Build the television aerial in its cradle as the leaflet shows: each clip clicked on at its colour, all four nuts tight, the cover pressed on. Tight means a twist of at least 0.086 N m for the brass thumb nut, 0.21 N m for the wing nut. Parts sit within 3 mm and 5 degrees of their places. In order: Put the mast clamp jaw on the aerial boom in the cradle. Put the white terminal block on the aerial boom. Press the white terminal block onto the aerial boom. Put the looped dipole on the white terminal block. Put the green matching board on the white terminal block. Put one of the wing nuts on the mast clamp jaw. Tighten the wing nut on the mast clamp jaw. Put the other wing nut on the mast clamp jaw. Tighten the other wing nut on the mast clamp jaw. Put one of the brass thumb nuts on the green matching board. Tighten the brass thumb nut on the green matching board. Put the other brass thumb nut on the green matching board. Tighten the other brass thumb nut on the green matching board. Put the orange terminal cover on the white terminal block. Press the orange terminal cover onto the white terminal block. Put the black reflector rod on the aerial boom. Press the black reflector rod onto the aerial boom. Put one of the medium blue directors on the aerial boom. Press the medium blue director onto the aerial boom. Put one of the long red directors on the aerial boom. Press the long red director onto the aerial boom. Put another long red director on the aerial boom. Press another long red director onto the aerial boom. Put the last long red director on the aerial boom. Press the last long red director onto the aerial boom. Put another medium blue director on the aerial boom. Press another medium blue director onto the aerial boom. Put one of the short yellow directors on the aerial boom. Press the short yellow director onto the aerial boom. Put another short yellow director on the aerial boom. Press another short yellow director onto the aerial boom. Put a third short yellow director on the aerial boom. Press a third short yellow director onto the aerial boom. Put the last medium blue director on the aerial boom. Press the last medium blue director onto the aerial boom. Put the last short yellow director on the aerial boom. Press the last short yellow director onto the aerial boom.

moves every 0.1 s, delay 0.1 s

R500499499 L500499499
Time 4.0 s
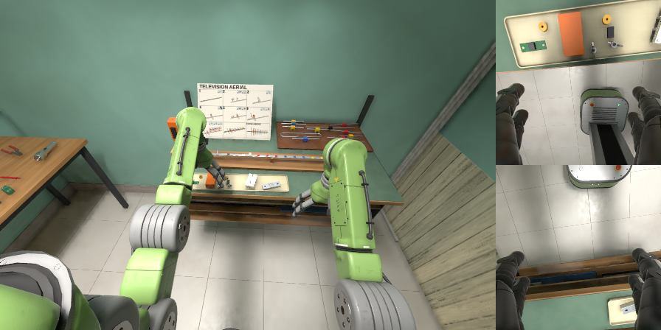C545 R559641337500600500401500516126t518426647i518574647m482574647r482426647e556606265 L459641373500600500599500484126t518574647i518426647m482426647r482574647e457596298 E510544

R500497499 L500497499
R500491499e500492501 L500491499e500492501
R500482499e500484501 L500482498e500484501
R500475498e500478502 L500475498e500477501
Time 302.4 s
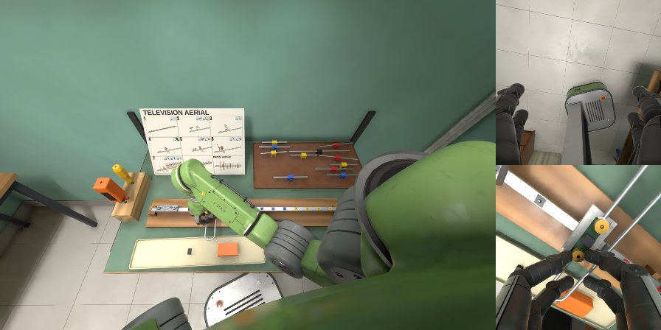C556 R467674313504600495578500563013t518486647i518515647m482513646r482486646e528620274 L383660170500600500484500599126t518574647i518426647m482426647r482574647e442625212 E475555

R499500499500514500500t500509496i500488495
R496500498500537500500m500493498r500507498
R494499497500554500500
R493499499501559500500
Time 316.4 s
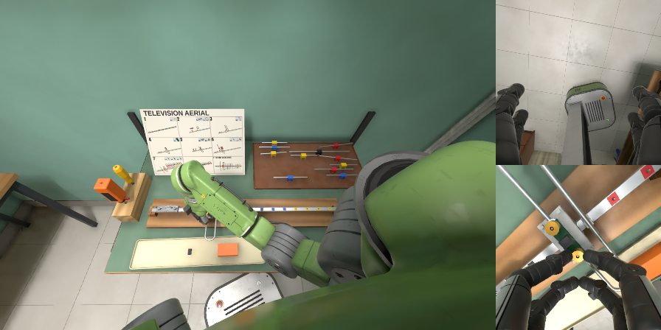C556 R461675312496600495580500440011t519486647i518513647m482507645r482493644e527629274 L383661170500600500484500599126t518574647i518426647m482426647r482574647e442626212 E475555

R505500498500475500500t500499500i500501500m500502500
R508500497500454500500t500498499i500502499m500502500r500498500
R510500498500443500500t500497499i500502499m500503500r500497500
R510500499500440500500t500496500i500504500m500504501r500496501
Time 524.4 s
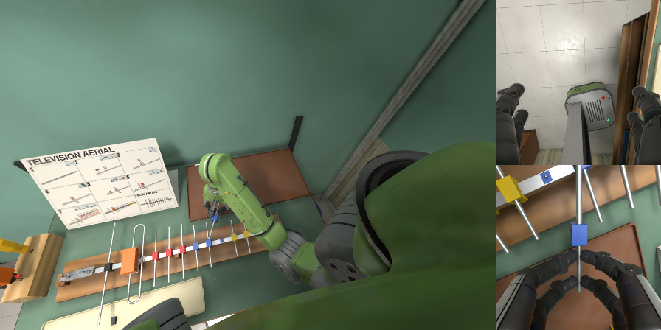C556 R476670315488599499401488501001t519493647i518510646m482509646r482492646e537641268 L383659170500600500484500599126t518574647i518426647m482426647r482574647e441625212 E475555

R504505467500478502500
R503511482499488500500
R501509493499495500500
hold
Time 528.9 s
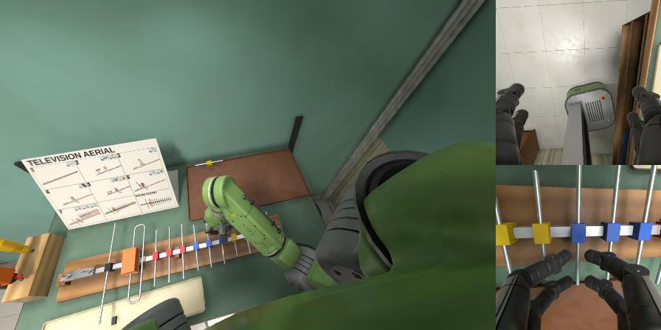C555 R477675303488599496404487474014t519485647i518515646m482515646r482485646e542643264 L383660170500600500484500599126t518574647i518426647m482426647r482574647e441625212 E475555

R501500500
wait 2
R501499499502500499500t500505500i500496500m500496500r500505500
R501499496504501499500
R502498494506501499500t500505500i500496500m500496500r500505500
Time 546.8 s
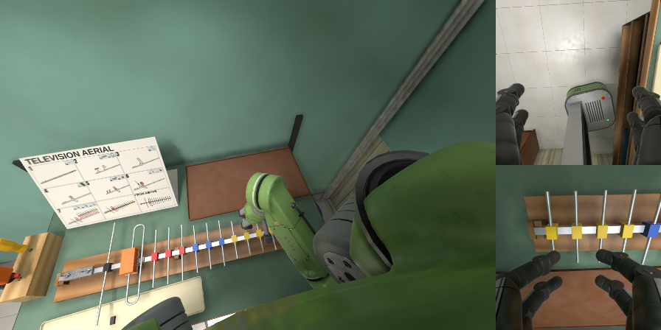C555 R511657304499600505403500477048t518468647i518532647m482532646r482468647e556623247 L383658170500600500484500599126t518574647i518426647m482426647r482574647e441623212 E475555

hold
hold
hold
hold
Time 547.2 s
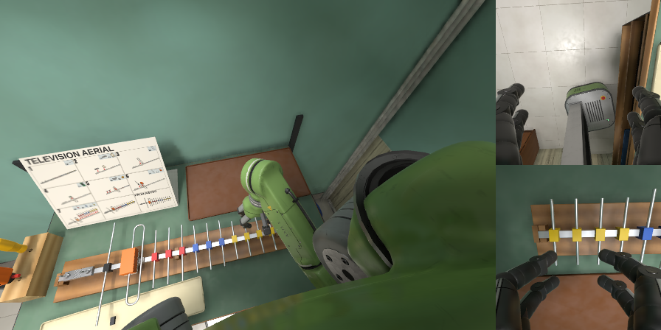C555 R511656304501600499403500477050t518467647i518533647m482532646r482467646e555620248 L383658170500600500484500599126t518574647i518426647m482426647r482574647e441623212 E475555

hold
R500500501
hold
R500500501
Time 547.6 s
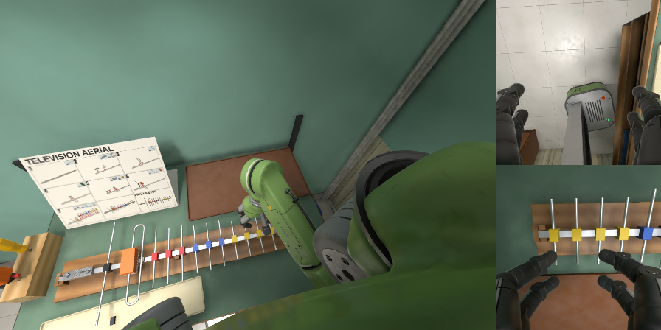C555 R511656304500600499403500477050t518467647i518533647m482532646r482467646e555620248 L383658170500600500484500599126t518574647i518426647m482426647r482574647e441623212 E475555

hold
hold
hold
hold
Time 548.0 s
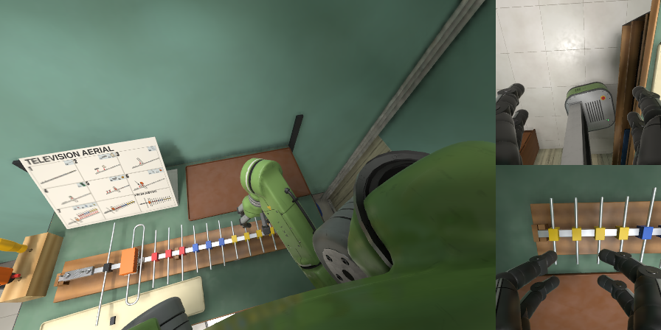C555 R510656304500600499403500477050t518467647i518533647m482532646r482467646e555620248 L383658170500600500484500599126t518574647i518426647m482426647r482574647e441623212 E475555

hold
hold
hold
hold
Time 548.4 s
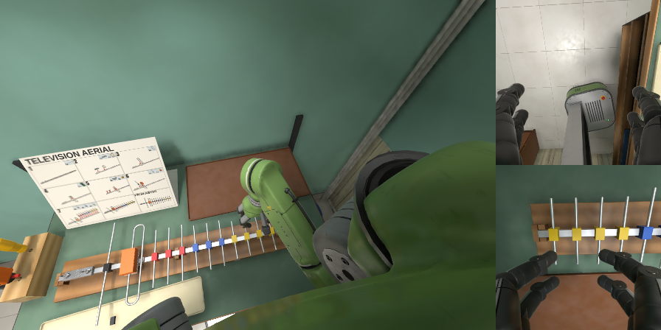C555 R510656304500600499403500477050t518467647i518533647m482532646r482467646e555620248 L383658170500600500484500599126t518574647i518426647m482426647r482574647e441623212 E475555

done
